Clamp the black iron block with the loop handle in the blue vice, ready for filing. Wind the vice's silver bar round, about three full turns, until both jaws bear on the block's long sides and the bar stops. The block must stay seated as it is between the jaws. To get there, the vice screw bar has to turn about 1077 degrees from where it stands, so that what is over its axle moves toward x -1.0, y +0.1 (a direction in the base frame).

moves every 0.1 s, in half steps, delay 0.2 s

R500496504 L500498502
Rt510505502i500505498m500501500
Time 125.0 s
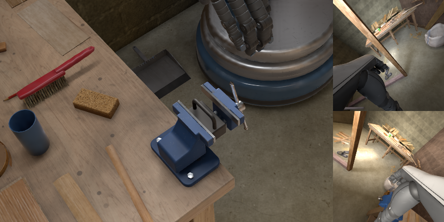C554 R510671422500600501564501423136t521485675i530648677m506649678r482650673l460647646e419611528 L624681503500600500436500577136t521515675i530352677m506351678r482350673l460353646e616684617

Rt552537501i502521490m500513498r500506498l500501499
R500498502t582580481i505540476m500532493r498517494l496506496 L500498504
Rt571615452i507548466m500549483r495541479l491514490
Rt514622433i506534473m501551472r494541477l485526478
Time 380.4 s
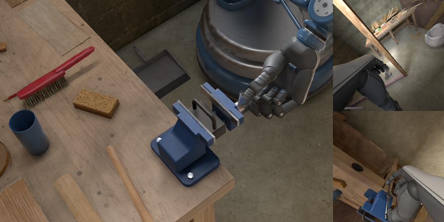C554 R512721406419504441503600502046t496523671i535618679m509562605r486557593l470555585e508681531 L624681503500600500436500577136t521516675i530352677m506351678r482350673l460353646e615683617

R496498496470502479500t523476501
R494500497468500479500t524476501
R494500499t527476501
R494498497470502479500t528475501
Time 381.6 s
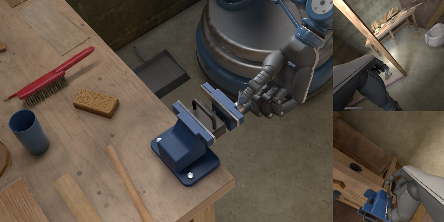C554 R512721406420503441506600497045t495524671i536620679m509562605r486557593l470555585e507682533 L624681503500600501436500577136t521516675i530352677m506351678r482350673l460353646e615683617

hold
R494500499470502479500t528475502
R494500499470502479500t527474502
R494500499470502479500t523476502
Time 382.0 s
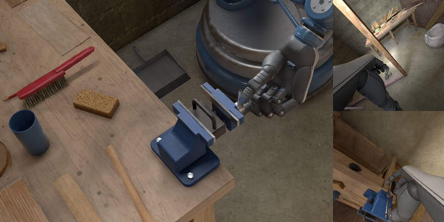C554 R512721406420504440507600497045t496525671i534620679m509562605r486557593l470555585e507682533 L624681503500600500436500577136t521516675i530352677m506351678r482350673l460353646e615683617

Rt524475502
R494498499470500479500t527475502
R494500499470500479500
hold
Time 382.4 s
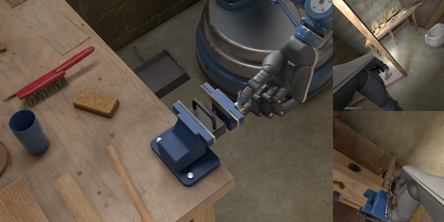C554 R512721406420503441507600496045t495524671i533620679m509562605r486557593l470555585e507682534 L624681503500600501436500577136t521516675i530352677m506351678r482350673l460353646e615683617

R494498497470502479500t528474501
Rt524475501
hold
R494500497469502477500t528475501
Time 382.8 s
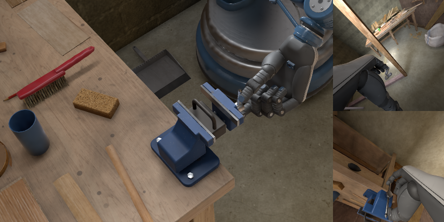C554 R512721406420503440508600494045t495524671i533620679m509562605r486557593l470555585e506682534 L624681503500600500436500577136t521516675i530352677m506351678r482350673l460353646e615683617

Rt527475501
Rt528475502i468534488
Rt524476502
R494498497470500479500t524475502
Rt528475502i469535488
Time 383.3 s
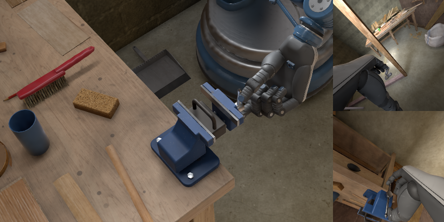C554 R512721406420503441509599493045t495524671i532620679m509562605r486557593l470555585e506682534 L624681503500600500436500577136t521516675i530352677m506351678r482350673l460353646e615683617

R494498497470502479500
hold
R494498497469502477500
Rt524475501
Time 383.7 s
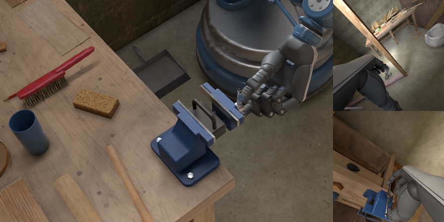C554 R512721406420503440509599492045t495524671i532620679m509562605r486557593l470555585e506682535 L624681503500600501436500577136t521516675i530352677m506351678r482350673l460353646e615683617

hold
Rt528475502
Rt527474502i469535488
R494500497469500477500t528475501
Rt528474501i469535488
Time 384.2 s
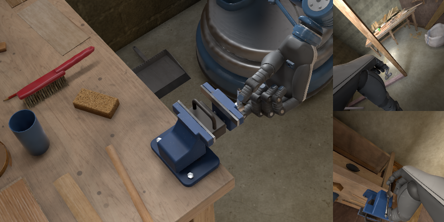C554 R512721406420503440510599491045t495524671i532620679m509562605r486557593l470555585e506682535 L624681503500600500436500577136t521516675i530352677m506351678r482350673l460353646e615683617

Rt524475501
Rt525475502
R494498497470502479500t528475502
Rt527476502
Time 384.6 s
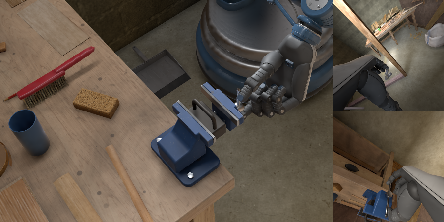C554 R512721406420503440511599490045t495524671i532620679m509562605r486557593l470555585e505682536 L624681503500600500436500577136t521516675i530352677m506351678r482350673l460353646e615683617

Rt528475502
R494498497470502479500t523475501
hold
R494498497471502477500t524475501
Rt528475502
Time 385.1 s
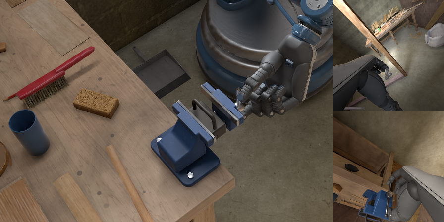C554 R512721407420503440512599489046t495524671i532620679m509562605r486557593l470555585e505682536 L624681503500600500436500577136t521516675i530352677m506351678r482350673l460353646e615683617

R494498497470502479500
hold
Rt524475501
R493498495472500479500
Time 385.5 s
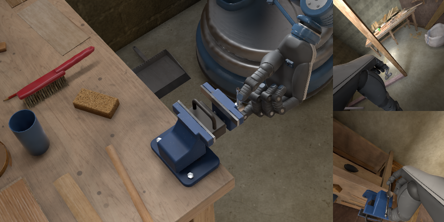C554 R512721407420503440513598488046t495524671i531620679m509562605r486557593l470555585e505682537 L624681503500600500436500577136t521516675i530352677m506351678r482350673l460353646e615683617

R493498495469500477500t525475501
Rt528475502
hold
hold
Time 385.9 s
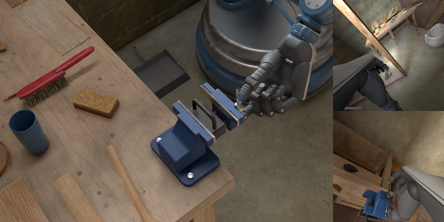C554 R512721407420503440513598487046t495524671i531620679m509562605r486557593l470555585e505682537 L624681503500600500436500577136t521516675i530352677m506351678r482350673l460353646e615683617

Rt524475501
R493498495469502477500
Rt525475501
Rt528475502
hold
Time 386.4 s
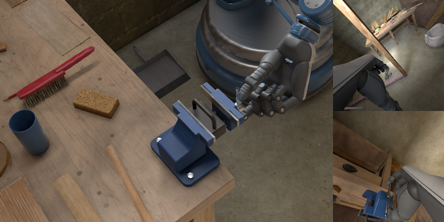C554 R512721407420503440514598486046t495524671i531620679m509562605r486557593l470555585e505682538 L624681503500600500436500577136t521516675i530352677m506351678r482350673l460353646e615683617

hold
Rt523475501
R493498495469502477500t524475501
hold
Rt528475502
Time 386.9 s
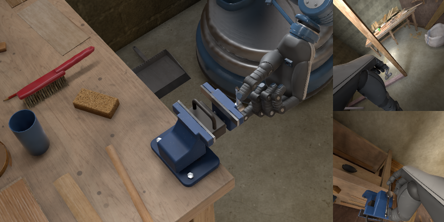C554 R512721407420503440515598485046t495524671i531620679m509562605r486557593l470555585e505682538 L624681503500600500436500577136t521516675i530352677m506351678r482350673l460353646e615683617

R494498497469500477500
hold
R494498497469502477500t524475501
R494498497469502477500
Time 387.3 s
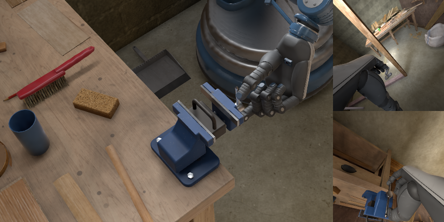C554 R512721407420503440516597483046t495524671i531620679m509562605r486557593l470555585e504682539 L624681503500600500436500577136t521516675i530352677m506351678r482350673l460353646e615683617

R494498497469502477500
R494498497469502477500t524476501
R494498497469502477500
R494498497467500477500t524475502
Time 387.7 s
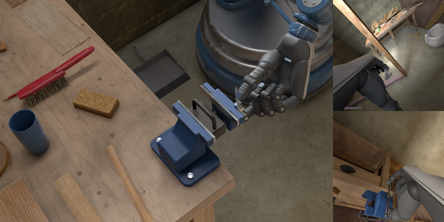C554 R512721407420503440517597482046t495524671i531620679m509562605r486557593l470555585e504682539 L624681503500600500436500577136t521516675i530352677m506351678r482350673l460353646e615683617

R494498497467500477500t524475502
R494498497467502475500
R494496497
hold
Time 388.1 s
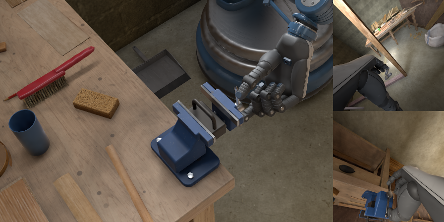C554 R512721407420503440518596481046t494524671i531620679m509562605r486557593l470555585e503682540 L624681503500600500436500577136t521516675i530352677m506351678r482350673l460353646e615683617

R494496497469500477500
R494496497467500475500
hold
R494496497469502475500
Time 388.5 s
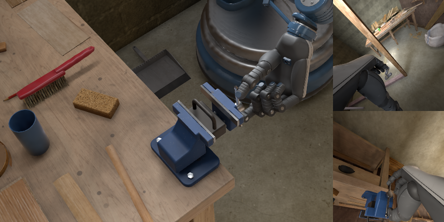C554 R512721407420502439519596479046t494524671i531620679m509562605r486557593l470555585e503683540 L624681503500600501436500577136t521516675i530352677m506351678r482350673l460353646e615683617

hold
R494496497469502475500
hold
R494496497469502475500
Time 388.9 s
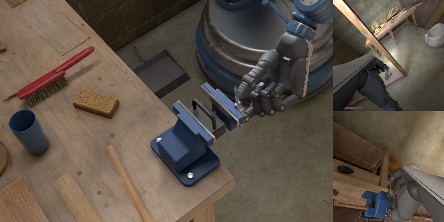C554 R512721407420502440520596478045t494524671i531620679m509562605r486557593l470555585e503683541 L624681503500600500436500577136t521516675i530352677m506351678r482350673l460353646e615683617

hold
R494496497469502475500
hold
hold
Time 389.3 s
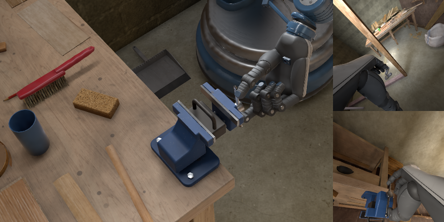C554 R512721407420502440520595477045t494524671i531621679m509562605r486557593l470555585e503683541 L624681503500600500436500577136t521516675i530352677m506351678r482350673l460353646e615683617

R494496497469500475500
hold
R494496497469502477500
R494496497469502475500
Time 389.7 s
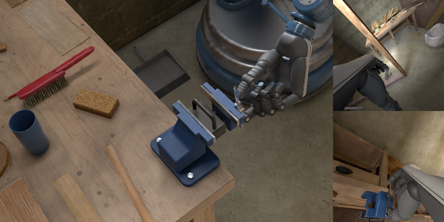C554 R512721407420502439521595476045t494525671i531621679m509562605r486557593l470555585e503683542 L624681503500600500436500577136t521516675i530352677m506351678r482350673l460353646e615683617

hold
hold
R492498497469502475500
hold
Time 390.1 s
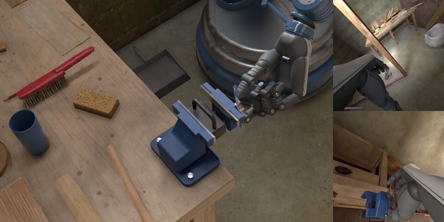C554 R512721407420502440522594475045t494525671i531621679m509562605r486557593l470555585e502683542 L624681503500600501436500577136t521516675i530352677m506351678r482350673l460353646e615683617

hold
hold
R494496497469500475500
Re470496523
hold
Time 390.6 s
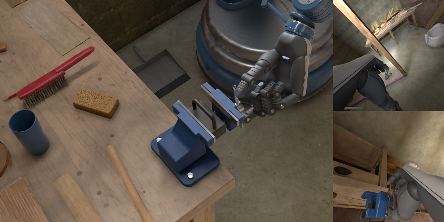C554 R512721407420502440522594473045t494524671i531621679m509562605r486557593l470555585e502683543 L624681503500600500436500577136t521516675i530352677m506351678r482350673l460353646e615683617

R494498497471502475500
hold
hold
R494496497469502475500
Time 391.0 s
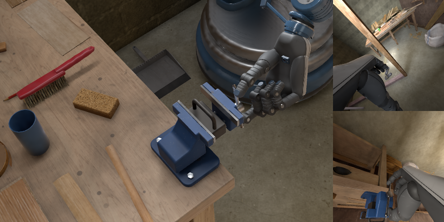C554 R512721407420502439523593472045t494524671i531621679m509562605r486557593l470555585e500682542 L624681503500600501436500577136t521516675i530352677m506351678r482350673l460353646e615683617

hold
hold
hold
R494496497471500475500
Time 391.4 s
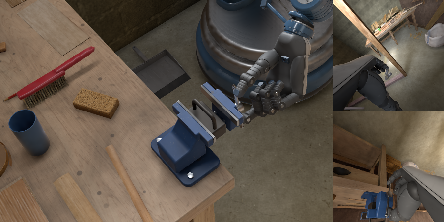C554 R512721407420502440524593471045t494525671i531621679m509562605r486557593l470555585e500682543 L624681503500600501436500577136t521516675i530352677m506351678r482350673l460353646e615683617

hold
R494496497471502475500
R494496497471502475500
hold
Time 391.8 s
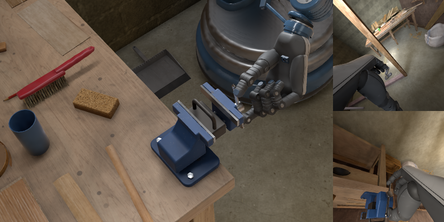C554 R512721407420502440525592470045t494525671i530621679m509562605r486557593l470555585e500682543 L624681503500600501436500577136t521516675i530352677m506351678r482350673l460353646e615683617

R494496497471500475500
hold
R494496497471500475500
hold
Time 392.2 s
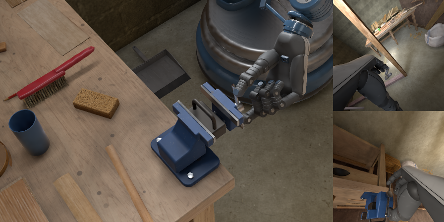C554 R512721407420502440526592469045t494525671i531621679m509562605r486557593l470555585e500682543 L624681503500600500436500577136t521516675i530352677m506351678r482350673l460353646e615683617

R494496497471502475500
hold
R494496497471500475500
hold
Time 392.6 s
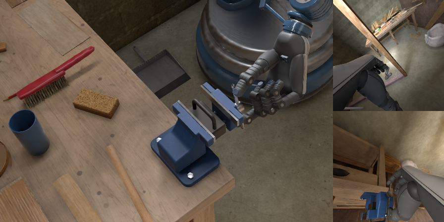C554 R512721407420502440526591468045t494525671i531621679m509562605r486557593l470555585e500682544 L624681503500600500436500577136t521516675i530352677m506351678r482350673l460353646e615683617

R494496497471502475500
R494496497471502475500
hold
R494496497471500475500e474496523
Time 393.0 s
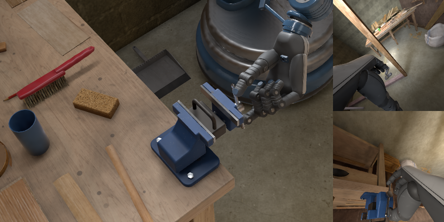C554 R512721407420502440527591467045t494525671i531621679m509562605r486557593l470555585e500682544 L624681503500600500436500577136t521516675i530352677m506351678r482350673l460353646e615683617

Re466494518
Ri471533488
R494496497471502475500
hold
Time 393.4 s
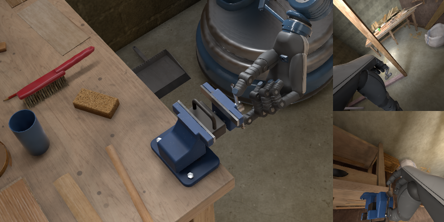C554 R512721407420502439528590466045t494525671i531621679m509562605r486557593l470555585e497682543 L624681503500600500436500577136t521516675i530352677m506351678r482350673l460353646e615683617

R494496497471500475500i471533489
hold
R494496497471500475500
hold
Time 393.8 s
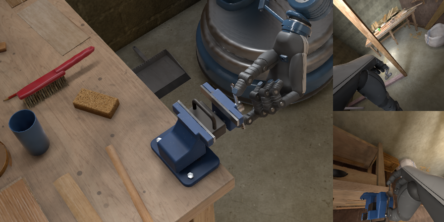C554 R512721407421502439528589465045t494525671i531621678m509562605r486557593l470555585e497682543 L624681503500600500436500577136t521516675i530352677m506351678r482350673l460353646e615683617

Ri471532489
hold
Ri471532490
R494496497
Ri471531490
R494496497471502477500
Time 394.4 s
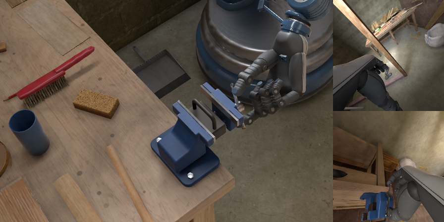C554 R512721407421501439529589465045t494525671i530621678m509562605r486557593l470555585e497681544 L624681503500600500436500577136t521516675i530352677m506351678r482350673l460353646e615683617

hold
R494496497471500475500
R494496497471500475500
R494496497471500475500
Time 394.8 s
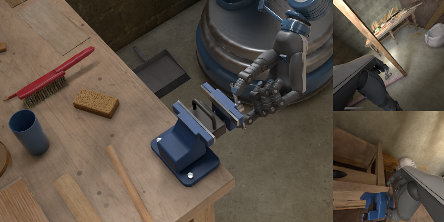C554 R512721407420501439529588464046t494524671i530621679m509562605r486557593l470555585e497682544 L624681503500600500436500577136t521516675i530352677m506351678r482350673l460353646e615683617

R494496497471502475500
R494496497471502475500
R494496497469500475500
R492496497469500475500i472531489
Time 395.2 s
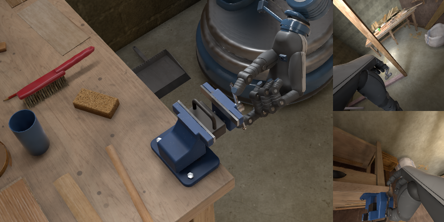C554 R512721407420501439530588462046t494524671i530621679m509562605r486557593l470555585e496682545 L624681503500600500436500577136t521516675i530352677m506351678r482350673l460353646e615683617

hold
R494496497471502473500
R494496497469502473500
hold
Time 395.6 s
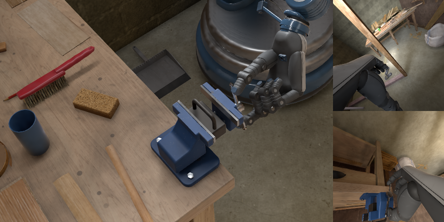C554 R512721407421501439531587461046t494524671i530621679m509562605r486557593l470555585e496682545 L624681503500600500436500577136t521516675i530352677m506351678r482350673l460353646e615683617

R492496497469500473500
hold
hold
R492496497469500473500
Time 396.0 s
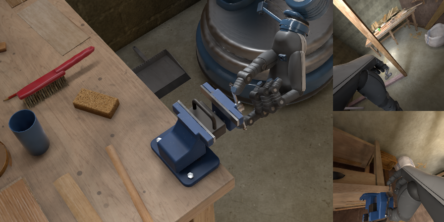C554 R512722407420501439532586460046t494524671i530621679m509562605r486557593l470555585e496682546 L624681503500600501436500577136t521516675i530352677m506351678r482350673l460353646e615683617

hold
R492496497469500473500i472531489
Ri472530489
hold
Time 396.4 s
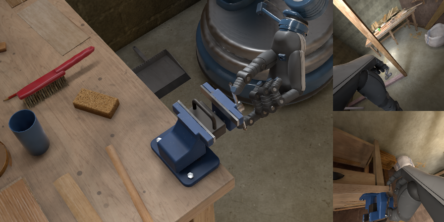C554 R512722407421501439532585459046t494524671i530621679m509562605r486557593l470555585e496682546 L624681503500600501436500577136t521516675i530352677m506351678r482350673l460353646e615683617

R492494497471502473500
hold
R492496497469500473500
hold
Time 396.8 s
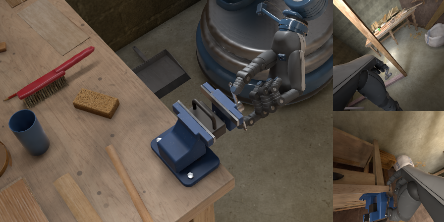C554 R512722407420501440533584457046t494525671i530621679m509562605r486557593l470555585e496682547 L624681503500600501436500577136t521516675i530352677m506351678r482350673l460353646e615683617

R492494497471500473500
Rt528474502
R492494497471500473500t529474502
hold
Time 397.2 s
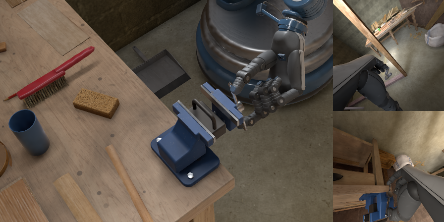C554 R512722407420500439534583456046t494525671i530621678m509562605r486557593l470555585e496682547 L624681503500600500436500577136t521516675i530352677m506351678r482350673l460353646e615683617

R492494497471500473500
R492494497471500473500t524475502
R492494497471500473500t526474502i472531490
R492494497471500473500t528474502
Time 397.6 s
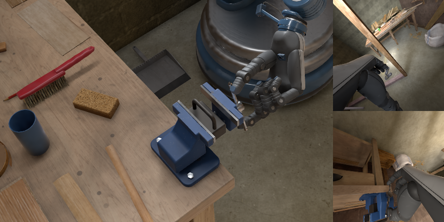C554 R512722407421500439534583456046t494525671i530621678m509562605r486557593l470555585e496682547 L624681503500600501436500577136t521516675i530352677m506351678r482350673l460353646e615683617

R492494497471500473500t525475502
Rt529474502
R494496497471500475500t527474502
Rt525474502
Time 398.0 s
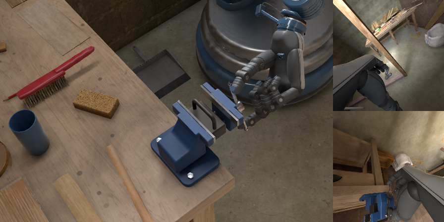C554 R512722408420501439535582454045t493525671i530622679m509562605r486557593l470555585e496682548 L624681503500600500436500577136t521516675i530352677m506351678r482350673l460353646e615683617

R494496497471500473500t529474502i472530490
Rt525475502
Rt531474502
R492494497471500475500
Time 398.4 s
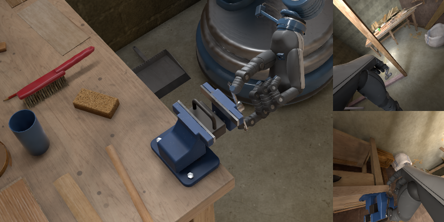C554 R512722408420501439536581453045t493525671i530621679m509562605r486557593l470555585e496682548 L624681503500600501436500577136t521516675i530352677m506351678r482350673l460353646e615683617

R492494497471500473500t527475502
Rt530474502
R494496497471500475500t526474502
Rt531474502
R494496497471500473500t525475502
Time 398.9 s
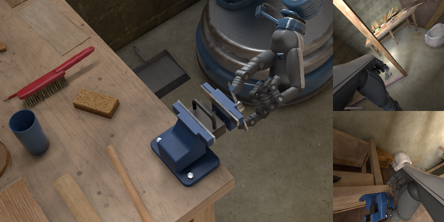C554 R512722408420501439537580453045t493525671i530622679m509562605r486557593l470555585e496682549 L624681503500600501436500577136t521516675i530352677m506351678r482350673l460353646e615683617

Rt529474502i472529490
Rt525475502
R492494497471498475500t531474502
R492494497471498473500
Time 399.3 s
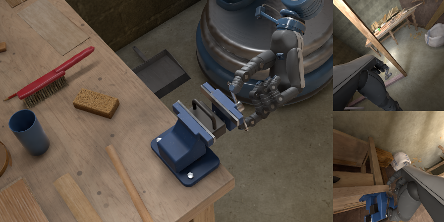C554 R512722408420500440537579452045t493525671i530621679m509562605r486557593l470555585e496682549 L624681503500600500436500577136t521516675i530352677m506351678r482350673l460353646e615683617

Rt527474502
R493494495471500473500t530474502
Rt526474502
Rt531474502
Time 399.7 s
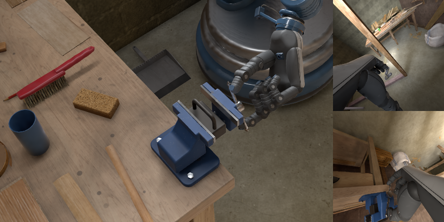C554 R512722408421500439538578451045t493525671i530622679m509562605r486557593l470555585e495682550 L624681503500600501436500577136t521516675i530352677m506351678r482350673l460353646e615683617

Rt526475502
R492494497471500475500t529474502
R492494497471500473500t524475501
Rt528474502
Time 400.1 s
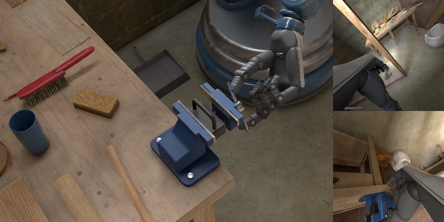C554 R512722408420500439538578450045t493525671i530622679m509562605r486557593l470555585e495682550 L624681503500600500436500577136t521516675i530352677m506351678r482350673l460353646e615683617

R492496497471498475500t525475502
Rt531474502i472528490
Rt526475502
R492494497471498475500t531474502
